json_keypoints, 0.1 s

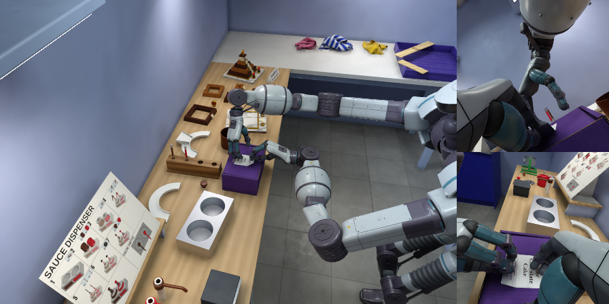R 859 -223 136, -33 -4 -94, 35 92 -17, 64, tips 21 16 153, 30 101 154, 6 100 154. L 798 -185 130, 79 0 -61, -61 -1 -79, 0, tips 22 -50 153, 30 -66 155, 6 -68 154. Base. Camera 684 1038 1234, 15 -74 -66, -98 -19 -1
{"right": {"points": [898.3, -217.6, 249.5, 844.1, -261.7, 143.2, 873.9, -184.0, 129.3], "thumb": [21.2, 15.5, 153.1], "index": [29.6, 100.5, 154.5], "middle": [5.9, 100.1, 153.9]}, "left": {"points": [703.5, -185.0, 203.6, 792.1, -184.9, 122.1, 804.4, -184.8, 137.8], "thumb": [21.8, -50.1, 152.7], "index": [29.7, -65.6, 154.6], "middle": [5.8, -67.8, 153.6]}, "base": [0.0, 0.0, 0.000]}

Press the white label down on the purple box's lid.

{"right": {"points": [897.4, -217.1, 243.5, 843.6, -261.4, 137.2, 873.4, -183.9, 123.1], "thumb": [20.9, 15.4, 153.1], "index": [29.7, 101.0, 154.4], "middle": [6.0, 100.8, 154.4]}, "left": {"points": [703.1, -185.0, 203.8, 791.8, -184.8, 122.3, 804.0, -184.7, 138.1], "thumb": [23.8, -60.1, 149.6], "index": [28.9, -57.8, 151.3], "middle": [6.1, -64.6, 152.3]}}
